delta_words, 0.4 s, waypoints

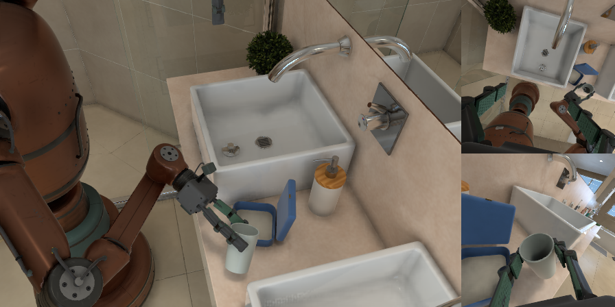R 27 794 462, 73 36 -58, -30 -59 -75, 65. L -47 407 836, 0 100 0, 24 0 -97, 138. Camera 1749, 0 73 68, 100 0 0

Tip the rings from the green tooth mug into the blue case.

R left 1 down 4 away 34 tipnear 26 ccw 14 close 11 L right 0 tipaway 0
